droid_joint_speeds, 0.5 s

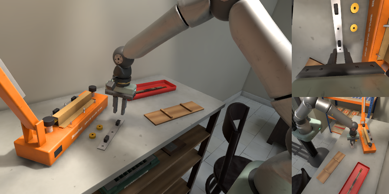R joints 8 45 23 92 -21 48 -99, 605 73 66, 0 1 -100, 85 53 1, 22. Torso joints 546. Base. Camera 107 484 465, 59 -67 -45, -70 -71 13

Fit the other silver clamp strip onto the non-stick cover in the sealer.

[-0.02, 0.00, -0.02, 0.02, -0.02, -0.02, 0.03, 0.80, 0.000, 0.000, 0.000, 0.000]
